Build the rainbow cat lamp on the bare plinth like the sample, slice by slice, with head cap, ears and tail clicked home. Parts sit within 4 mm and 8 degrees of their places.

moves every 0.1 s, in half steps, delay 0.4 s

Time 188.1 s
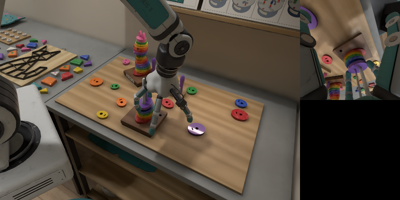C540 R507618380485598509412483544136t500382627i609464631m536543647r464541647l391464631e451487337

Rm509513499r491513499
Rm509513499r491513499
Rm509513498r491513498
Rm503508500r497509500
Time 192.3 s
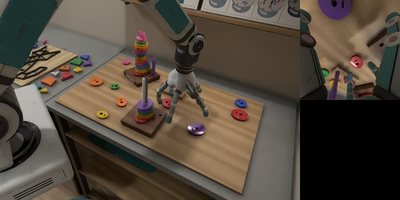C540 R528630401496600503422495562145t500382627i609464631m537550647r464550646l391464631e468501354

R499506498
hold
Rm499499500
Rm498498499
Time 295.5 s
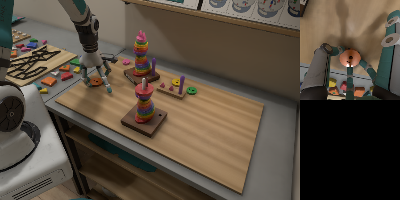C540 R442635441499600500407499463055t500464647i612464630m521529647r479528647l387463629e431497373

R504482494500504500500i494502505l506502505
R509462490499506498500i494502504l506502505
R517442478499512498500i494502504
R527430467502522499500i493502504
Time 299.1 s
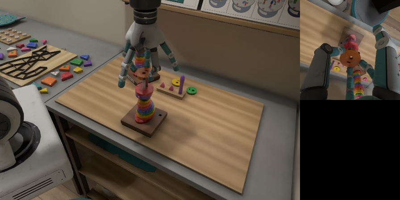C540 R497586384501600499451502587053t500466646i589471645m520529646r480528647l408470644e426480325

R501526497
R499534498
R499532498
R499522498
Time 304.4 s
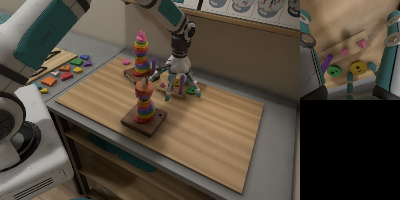C540 R529635434499600498537502593150t500381627i611464630m538553646r462552647l391464631e471516373

R498500496m493491501r507492500
Rm492490500r508489500
Rr507490500
Rr505492500
Rr506492500
hold
Rr507493500
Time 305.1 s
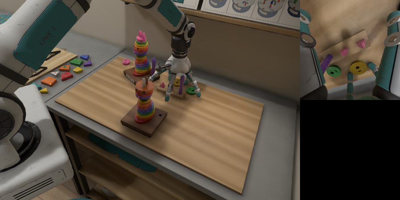C540 R529635434499600499537502593143t500381627i611464630m536550647r466548646l391464631e471516373

Rr509493499
Rr510494499
Rr511494498
Rr511496498
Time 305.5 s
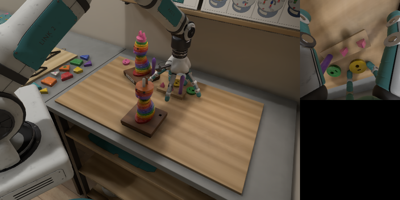C540 R529635434500600498537502593135t500381627i611464630m534545646r469541647l391464631e471516373

Rr511499498
Rr509503499
R498496496r507506499
R496480495r505509499
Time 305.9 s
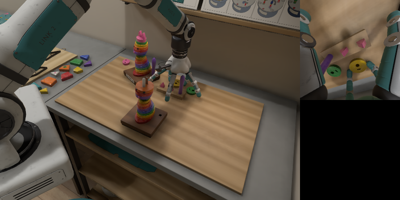C540 R530635434500600498537502593132t500381627i611464630m535545646r471537647l391464631e471516373

R494460492r503509500
R490434482
R486414471502500499500
R478398459
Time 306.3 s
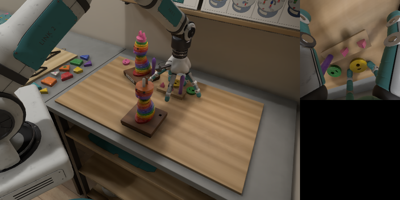C540 R529635433499600498537502593133t500381627i611464630m537545646r473538646l391464631e471516373

R473390451502498499500
R468390440502498499500
R465392432503500501500
R461400423503500501500
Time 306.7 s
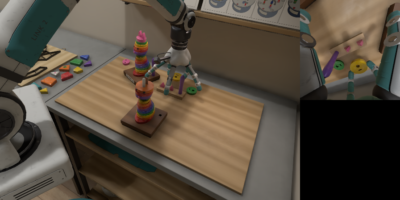C540 R527623430500600499537501593138t500381627i611464630m536544646r471547647l391464631e466508367

R456410417
R449420411502498499500
R442428410
R436448406
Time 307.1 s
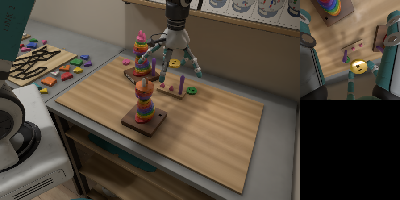C540 R521599418500600501537499593138t500381627i611464630m536544646r471547647l391464631e455493353

R436468406501500502500
R445482412
R454492422500500500500
R465502439500500500500
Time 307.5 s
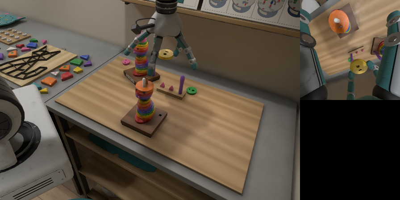C540 R510582400501600503536497593138t500381627i611464630m536544646r471547647l391464631e438483335

R477506456
R490504476
hold
hold
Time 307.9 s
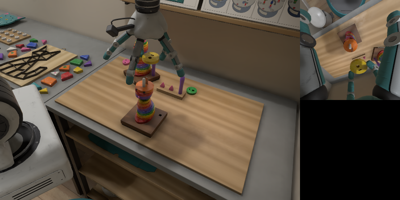C540 R497577382502600504536496593138t500381627i611464630m536543646r471547647l391464631e421480320

R500500500
hold
hold
R499508494489508505500
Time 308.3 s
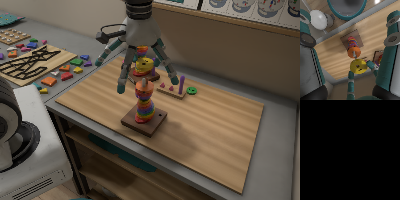C540 R494578376502600504536496593138t500381627i611464630m536543646r471547647l391464631e416480317

R498518490480516509500
R499524494485512506500
R501524497
R499522498
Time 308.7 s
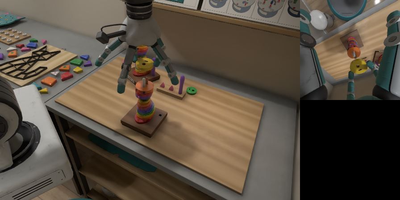C540 R494579376501600503536497593138t500381627i611464630m536543646r471547647l391464631e416480317

R498518496
R499514498
R499514498
R499514498
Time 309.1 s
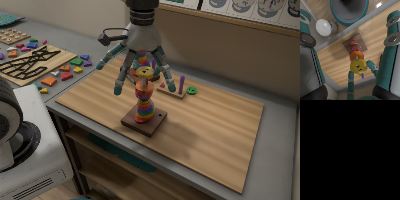C540 R494584375497600494543507590138t500381627i611464630m536543646r471547647l391464631e422480321

R501516497
R501522497
R499524498
R499520498
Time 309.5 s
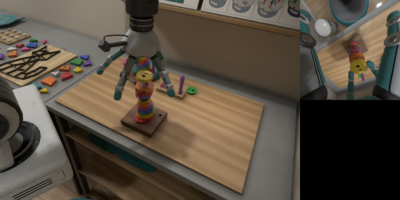C540 R493587375497600494542507590138t500381627i611464630m536543646r471547647l391464631e423480322

R501512497
R501506497
hold
hold
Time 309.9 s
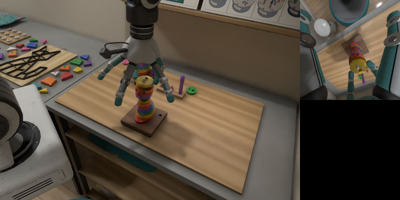C540 R493592375497600494542507590138t500381627i611464630m536543646r471547647l391464631e425480324

hold
Rm508510500r492510500
Rm508511500r492511500
Rr492511499
Rm502505499r495504499
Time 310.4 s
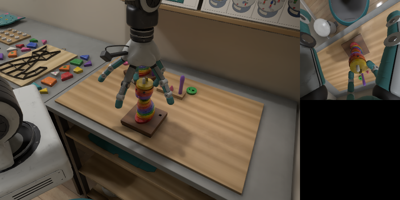C540 R494594375497600494542507590138t500381627i611464630m536543646r471547647l391464631e426480324

Rm498501500r498498500
Rm496499500r499496500
Rr500496500
Rm497499500
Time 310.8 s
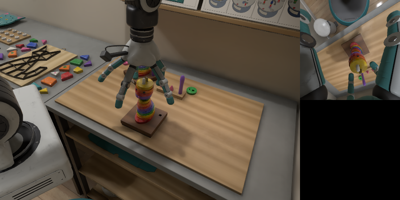C540 R494594375497600494542507590154t500381627i611464630m543553647r463558647l391464631e426480324

Rr500498500
hold
hold
R497478493
R495458493500498500500
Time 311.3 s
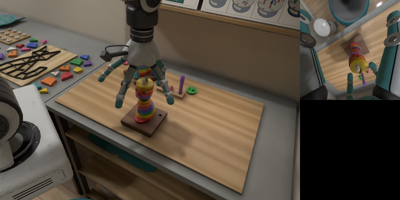C540 R494594375497600494542507590151t500381627i611464630m539553646r461554646l391464631e426480324

R504450514502494499500
R518452542502488499500
R537468567502484499500
R554490581503482501500
R568516582504478500500
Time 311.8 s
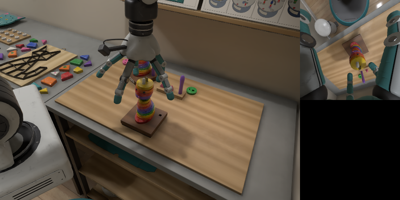C540 R493588374497600494541506591150t500381627i611464630m539553646r461553646l391464631e423480322

R576538576506474498500
R579554568506470498500
R579560562506470499500
R578564560508470499500
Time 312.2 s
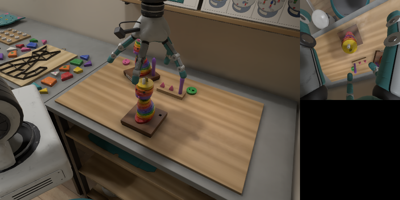C540 R502583390498600496530505595150t500381627i611464630m539553646r461553646l391464631e431481329

R577568558507470497500
R577572552506472498500
R577576543506474499500
R576580531506476499500
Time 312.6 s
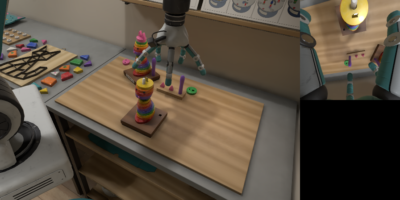C540 R519595405499600499508502600150t500381627i611464630m539553646r461553646l391464631e448487344

R572580517506478498500
R560572507506482498500
R548562501504488498500
R534550499504492498500
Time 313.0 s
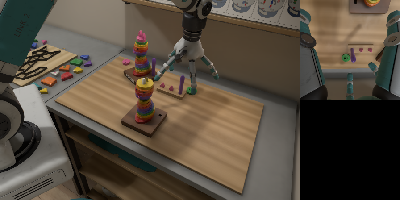C540 R536611417498600502487498599150t500381627i611464630m539553646r461553646l391464631e465500357

R523538497
R511518495
R501504497
hold
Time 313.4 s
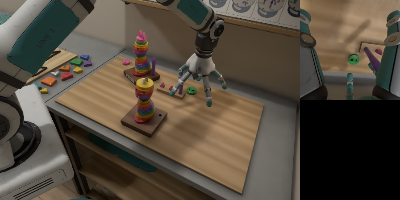C540 R548626419498600504476496597150t500381627i611464630m539553646r461553646l391464631e477513362

R499498498
R501502497500498500500
R498512496
R497522497
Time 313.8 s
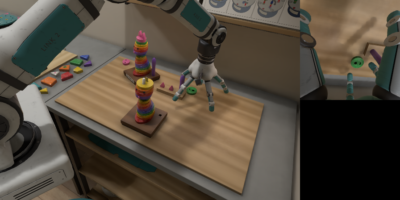C540 R550630419499600505475495597150t500381627i611464630m539553646r461553646l391464631e480517363

R497522499
R499516498
R499510498
R498506496
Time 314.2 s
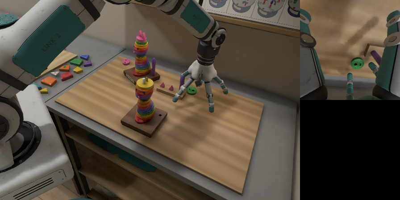C540 R550632419498600505474495596150t500381627i611464630m539553646r461553646l391464631e480518364

hold
hold
R501498497m494491500r506492500
Rm493490500r507490500
